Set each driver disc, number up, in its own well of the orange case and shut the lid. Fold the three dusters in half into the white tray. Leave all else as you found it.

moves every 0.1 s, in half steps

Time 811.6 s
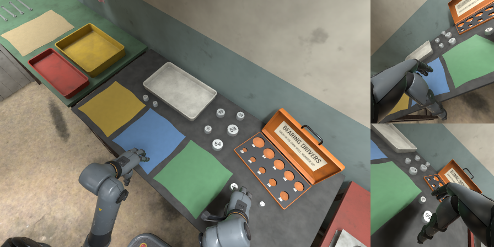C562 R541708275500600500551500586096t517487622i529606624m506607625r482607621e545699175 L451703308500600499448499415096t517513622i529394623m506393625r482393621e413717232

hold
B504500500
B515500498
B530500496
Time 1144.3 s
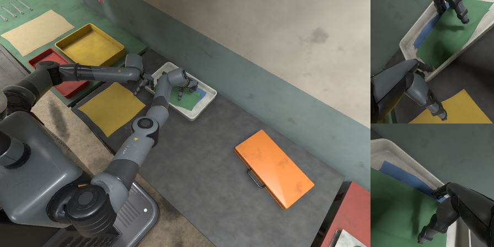C562 R503739427491599490567514573096t516487622i529606623m506607624r487540567e464665330 L442736429465590476442459430072t517513622i529393623m506456575r487460567e356674405

hold
hold
hold
hold
hold
hold
Li500497498
hold
hold
hold
hold
Li500497498
Li500497498
hold
hold
hold
Li500496498
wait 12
R500498500e511500495 L498502499
R500492500e526498492 L498498499
R500486500e535496486 L498492499
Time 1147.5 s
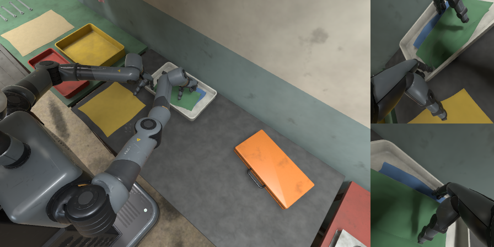C562 R503738427491599490567514573096t516487622i529606623m506607624r487540567e467665329 L442736429465590475442458430072t517513622i529393623m506456575r487460567e355673405

R501478498 L501484498
R496468495 L501476498500500497500i500499500
R490460493501500498500 L500470500500500493500i500501500
R487460491 L497468500501500491500i500502501
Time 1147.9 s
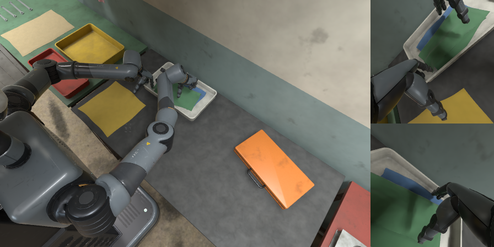C562 R502731426492599490567513574096t516487622i529606623m506607624r487540567e477664324 L442730429468591475441460430072t517513622i529393623m506456575r487460567e354672405

R487460488503500500500 L497466500500500490500
R487462488503500500500 L497466500501500488500
R487464488501500498500 L498466499501500488500
R487468491 L498472499500500490500
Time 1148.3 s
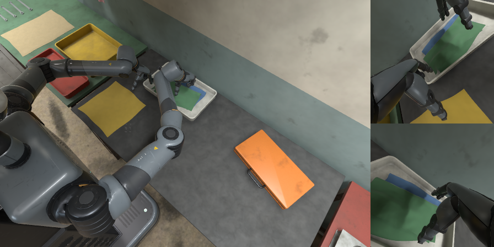C562 R499723424493599492567511574096t516487622i529606623m506607624r487540567e485662319 L442723429476594476438466430071t517513622i529395624m506456575r487460567e349670406

R490474493500500500500 L498478499500500493500
R495484496 L499486502501500496500
R497490498500500500500 L500492500500500497500
R498496499 L500496500
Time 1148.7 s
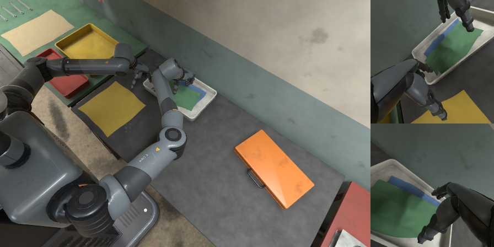C562 R498719423493599492567510574096t516487622i529606623m506607624r487540567e487661318 L442720429479595476437468430071t517513622i529395624m506456575r487460567e347669406

hold
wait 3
Rm500499501
Rm500485500
Rm500453487
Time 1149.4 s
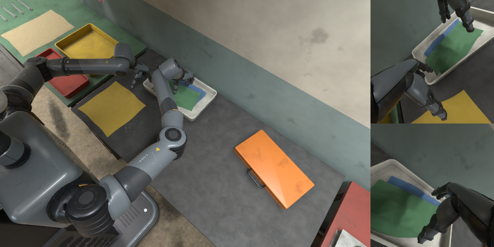C562 R497719423493599492567510574096t516487622i529606623m506604625r487540567e487661318 L442720429479595476437468430071t517513622i529395624m506456575r487460567e347669406

Ri500499500m500441462
Rm500455454
Rm500480463
hold
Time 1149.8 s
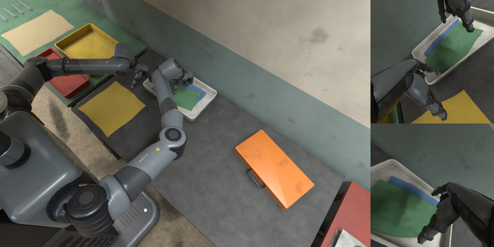C562 R497719423493599492567510574071t516487622i529605624m506545581r487540567e487661318 L442720429479595476437468430071t517513622i529395624m506456575r487460567e347669406

hold
hold
hold
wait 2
R494500495t501503501i500498501 L496500499501500498500
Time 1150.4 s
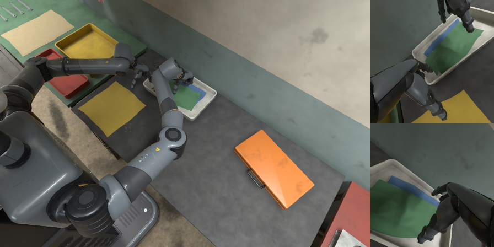C562 R497719423493599492567510574071t516487622i529605623m506544575r487540567e487661318 L442720429479595476437468430071t517513622i529395624m506456575r487460567e347669406

R486498492i500497501 L488500499t500498501i500502501
R472498487501500498500t501502501i500498501 L477498498504500498500t500495502i499505502m500500499
R458498482t500503501i500497501 L467496498504500498500t500498501i500502501
R443498473503500500500e517504483 L454496499505500496500t500498501i500502501
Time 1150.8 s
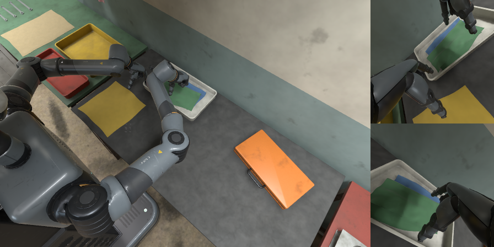C562 R490719420494600493567509574066t517490623i529602625m506544575r487540567e489662315 L436720429481596479436471429066t517510623i529399625m506456574r487460567e341668405

R432496468503500500500t500505501i500496501 L444496499506500495500t500492502i499507502m500500498r500499498
R426498466501500498500t500505501i500497501 L441498497506500495500t500497501i500503501m500500501r500499500e433470484
R425498468501500498500t500509502i500492502m500500497r500501498 L441496497506500495500t500495501i500505501m500501500r500500499e432462481
R425498468501500498500t500503500i500496500m500500499r500501500 L440498498506500495500t500502500i500497499m500500501r500500501
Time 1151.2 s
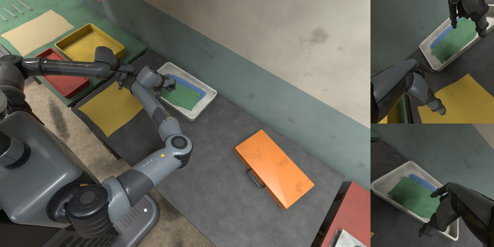C562 R474718413495600495567507574056t517497625i528596626m506544574r487540566e492664312 L423719429485598484435478427058t517505624i528404626m506456574r487459566e327662401

R427498467501500498500t500503499i500498499 L440498498506500492500t500499500i500500499
R426500466m500500502r500500501 L441502497506500492500t500497500i500500499r500500501
R426502469503500500500t500502499i500499499m500500501e493510503 L441504497506500495500t500496500i500505499
R426508469t500504500i500496500e491510506 L441506497506500495500i500503499
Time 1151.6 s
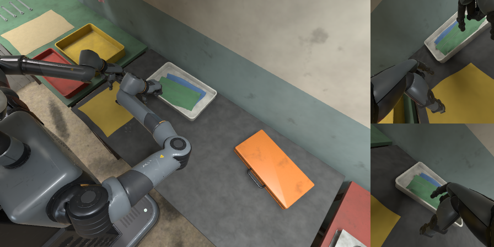C562 R458719406496600497567505574053t517500623i528595625m506544575r487541567e491667311 L410720429490599489434485426054t517502624i528406625m506456575r487460567e313650395

R426512469501498498500t500506500i500495500 L442510495506500495500t500496499i500503499
R426514469502498497500i499495500 L443514493506500495500t500497499i500505500
R428518470t500505500i500496500 L443516493506500495500t500497499i500506500
R429520471501500498500t499503500i499495500 L445518495506500495500t500495500i500507500
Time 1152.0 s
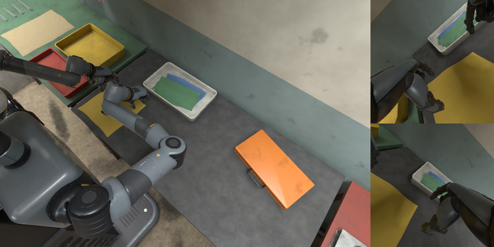C562 R442722399498600498567503574044t517506623i527589625m506544575r487541567e487671313 L398723428495600494433492426048t517498623i527412625m506456575r487460567e308632388

R428522470501500498500t499505500i499495500e468518517 L449522493506500495500t500494500i500506500
R427522472503500500500e468516517 L448524490505500494500t500493500i500505500
R430522474503500500500t500502500e467516515 L447524491505500494500t500497500
R440518477501500498500t501507500i500493500m500500498r500500499 L453520493504500495500t500492500i499509500m500500499r500500499
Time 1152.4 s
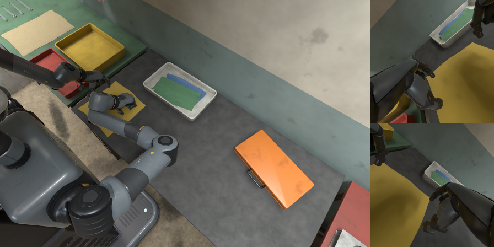C562 R426727394499600499567501574038t517509623i527584625m506544575r487541567e480675317 L387728426499600499433498426039t517492623i527417625m506456575r487460567e312616386

R452514480501500498500t500502500i499496500m500501500r500499500 L462516495502500497500t500497500i500502500m500500501r500501500
R468512487t500504500i499495500m500500499 L474512496t500497500i500504500m500501500r500500499
R483506493t500499500i500501500m500500501 L487506498501500498500i500497500m500500501r500500501
Ri500501500
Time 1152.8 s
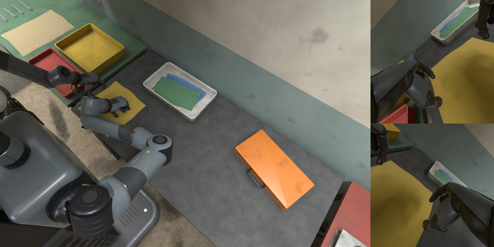C562 R420729391500600500567500574033t517513623i527580625m506544574r487540567e476677318 L382730425500600500433500426033t517488623i527420625m506456575r487460566e311615384

R498500499 L500500500i500498500
R500500500501500498500
hold
hold
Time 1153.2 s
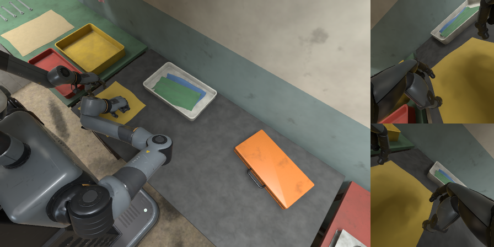C562 R420729391500600500567500574034t517512623i527581625m506544575r487540567e475677318 L382730425500600500433500426034t517488623i527419625m506456575r487460567e311615384

R501504498 L500504500
R501508498 L500508500
R500514500 L500514500
R498520499 L500520500
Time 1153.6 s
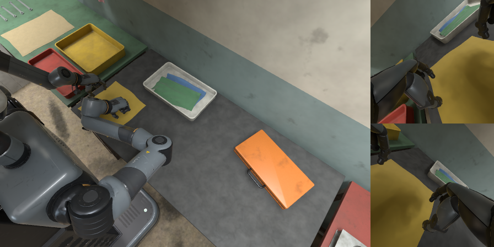C562 R420731391500600500567500574034t517512623i527581625m506544575r487540567e475678318 L382732425500600500433500426034t517488623i527419625m506456575r487460567e310617385

R497530498 L500528500501500498500
R497534498 L500534500
R498530499 L500532500
R500524497503500500500 L498524499
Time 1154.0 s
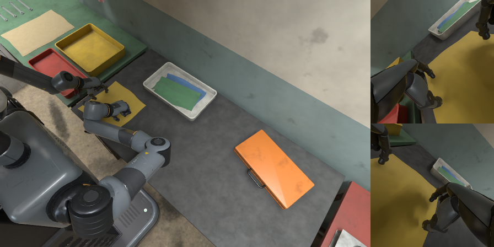C562 R419738391501600500567499574034t517512623i527581625m506544575r487540567e474680317 L382739425501600500433501426034t517488623i527419625m506456575r487460567e308625387

R500518497e500500500 L498516499
R500510500 L500508500
R500504500
L500500500
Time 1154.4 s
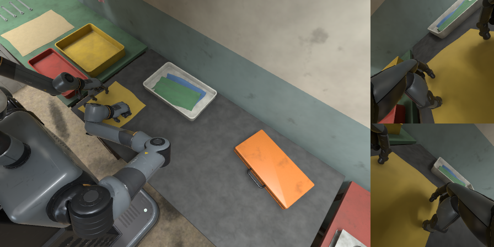C562 R419740391501600501567499574034t517512623i527581625m506544575r487540567e474680317 L381741425501600501433501426034t517488623i527419625m506456575r487460567e307628387

hold
hold
L500502500
R500502500 L500504500
R500504500 L500504500
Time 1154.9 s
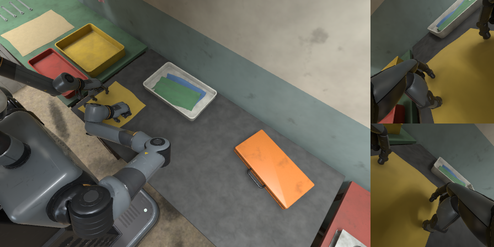C562 R419740391501600501567499574034t517512623i527581625m506544575r487540567e474680317 L381741425501600501433501426034t517488623i527419625m506456575r487460567e307628387

R500506500 L500504500
R500506500 L500504500
R500506500 L501504498
R500504500 L500506500
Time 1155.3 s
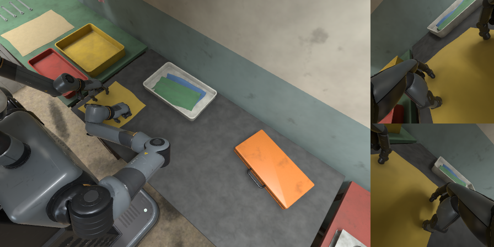C562 R419742391501600501567499574034t517512623i527581625m506544575r487540567e473681317 L381742425501600501433501426034t517488623i527419625m506456575r487460567e307629387

R500504500 L500506500
R500506500
R500506500
R500508500 L500504500
Lt500501501
R500506500t500505500i499495500 Lt500495500i500505500
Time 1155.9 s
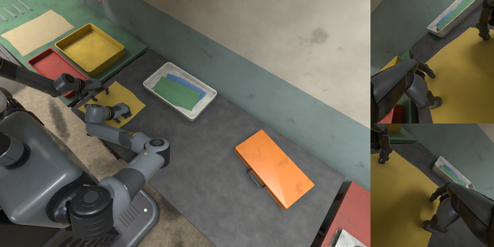C562 R419742391500600501567499574034t516512623i527581625m506544575r487540567e473681317 L381742425501600501433501426034t517488623i527419625m506456575r487460567e307629387

L500506500
Rt500505500 Li499505500
Ri500495500 L500506503i499505500
Rt501504500i500494500 L502504504t500496500
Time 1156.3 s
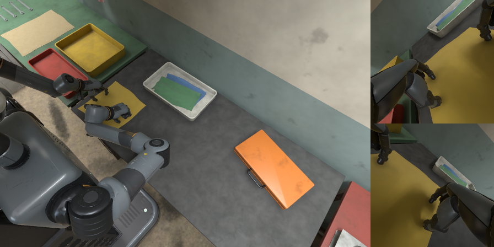C562 R419742390500600501567499574029t516514623i526576625m506544575r487540567e473681317 L381742425501600500433501426029t516486623i526424625m506456575r487460567e307629387

Rt501500500 Li499505500
Ri500494500 Lt500495500i499505500
Ri500494500 L500506503t500499500i499505500
Ri500494500 Li500505500
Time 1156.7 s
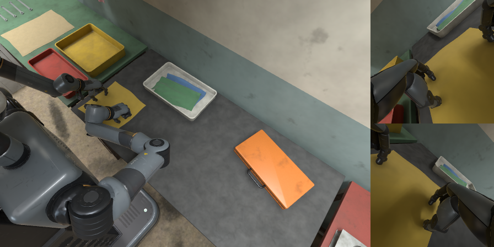C562 R419742390500600501567499574026t516513623i525568625m506544575r487540567e473681317 L381742425501600501433501426029t516487624i526427625m506456575r487460567e307629387

Ri500494500 Li500506500
Ri500494500 Li500506500
Ri500494500 Li500507499
R503504500i500494500 Li499508499
